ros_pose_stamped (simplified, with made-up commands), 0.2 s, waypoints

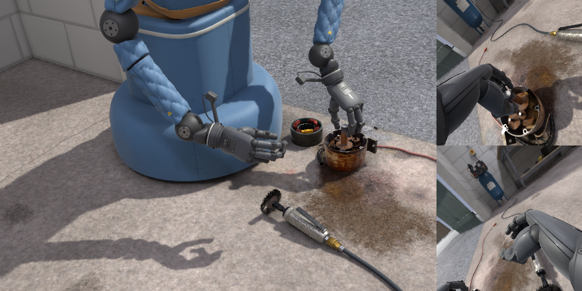R 472 -223 252, 53 80 -29, 83 -56 0, 35, tips 17 21 123, 26 72 124, 6 72 124, -13 40 67. L 503 82 134, 1 1 -100, -97 26 -1, 35, tips 17 -21 124, 26 -73 125, 6 -72 124, -13 -40 66. Camera 1088 -1132 971, -56 63 -55, 79 61 -10
right_pose: {position: {x: 0.4722, y: -0.2230, z: 0.2517}, orientation: {x: -0.709, y: -0.378, z: -0.526, w: 0.281}}
right_gripper: {position: 0.0347}
right_thumb: {thumb_x: 0.0167, thumb_y: 0.0206, thumb_z: 0.1231}
right_index: {index_x: 0.0258, index_y: 0.0720, index_z: 0.1243}
right_middle: {middle_x: 0.0056, middle_y: 0.0718, middle_z: 0.1245}
right_ring: {ring_x: -0.0131, ring_y: 0.0404, ring_z: 0.0666}
left_pose: {position: {x: 0.5027, y: 0.0819, z: 0.1341}, orientation: {x: -0.608, y: 0.794, z: -0.001, w: 0.009}}
left_gripper: {position: 0.0353}
left_thumb: {thumb_x: 0.0172, thumb_y: -0.0207, thumb_z: 0.1235}
left_index: {index_x: 0.0259, index_y: -0.0726, index_z: 0.1246}
left_middle: {middle_x: 0.0056, middle_y: -0.0724, middle_z: 0.1244}
left_ring: {ring_x: -0.0131, ring_y: -0.0403, ring_z: 0.0659}

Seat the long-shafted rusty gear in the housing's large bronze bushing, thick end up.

right_pose: {position: {x: 0.4722, y: -0.2230, z: 0.2516}, orientation: {x: -0.709, y: -0.378, z: -0.526, w: 0.281}}
right_gripper: {position: 0.0353}
right_thumb: {thumb_x: 0.0169, thumb_y: 0.0207, thumb_z: 0.1231}
right_index: {index_x: 0.0262, index_y: 0.0719, index_z: 0.1243}
right_middle: {middle_x: 0.0056, middle_y: 0.0716, middle_z: 0.1245}
right_ring: {ring_x: -0.0133, ring_y: 0.0400, ring_z: 0.0661}
left_pose: {position: {x: 0.5030, y: 0.0818, z: 0.1476}, orientation: {x: -0.608, y: 0.794, z: -0.001, w: 0.009}}
left_gripper: {position: 0.0352}
left_thumb: {thumb_x: 0.0173, thumb_y: -0.0202, thumb_z: 0.1235}
left_index: {index_x: 0.0262, index_y: -0.0724, index_z: 0.1246}
left_middle: {middle_x: 0.0056, middle_y: -0.0725, middle_z: 0.1243}
left_ring: {ring_x: -0.0132, ring_y: -0.0404, ring_z: 0.0665}
